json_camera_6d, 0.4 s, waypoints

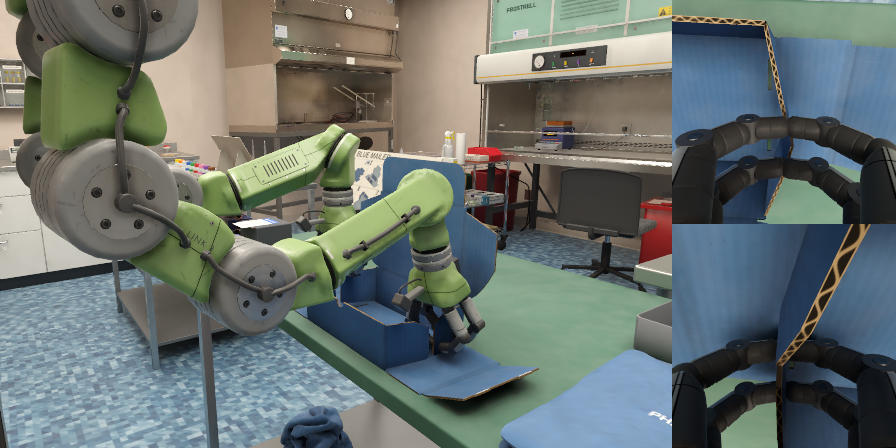R 179 195 829, 22 91 34, -65 -13 75, 1, tips 19 -9 130, 18 8 130, -18 8 128, -18 -9 129. L 7 108 1015, 3 98 22, -55 -17 82, 0, tips 19 8 129, 18 -3 129, -18 -6 129, -18 5 128. Base. Camera 383, -1 -98 -21
{"right": {"position": [0.179, 0.195, 0.829], "rotation": [-0.726, 0.386, -0.569, -0.653, -0.127, 0.747], "gripper": 0.001, "thumb": [0.019, -0.009, 0.130], "index": [0.018, 0.008, 0.130], "middle": [-0.018, 0.008, 0.128], "ring": [-0.018, -0.009, 0.129]}, "left": {"position": [0.007, 0.108, 1.015], "rotation": [-0.836, 0.142, -0.531, -0.549, -0.169, 0.819], "gripper": 0.000, "thumb": [0.019, 0.008, 0.129], "index": [0.018, -0.003, 0.129], "middle": [-0.018, -0.006, 0.129], "ring": [-0.018, 0.005, 0.128]}, "base": [0.000, 0.000, 0.000]}

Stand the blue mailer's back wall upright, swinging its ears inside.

{"right": {"position": [0.150, 0.200, 0.815], "rotation": [-0.827, 0.159, -0.539, -0.561, -0.168, 0.811], "gripper": 0.012, "thumb": [0.019, -0.012, 0.130], "index": [0.018, 0.012, 0.130], "middle": [-0.018, 0.011, 0.130], "ring": [-0.018, -0.013, 0.130]}, "left": {"position": [0.007, 0.117, 1.016], "rotation": [-0.837, 0.125, -0.532, -0.546, -0.171, 0.820], "gripper": 0.000, "thumb": [0.019, 0.002, 0.127], "index": [0.018, 0.005, 0.125], "middle": [-0.018, 0.005, 0.125], "ring": [-0.018, -0.005, 0.125]}, "base": [0.000, 0.000, 0.000]}
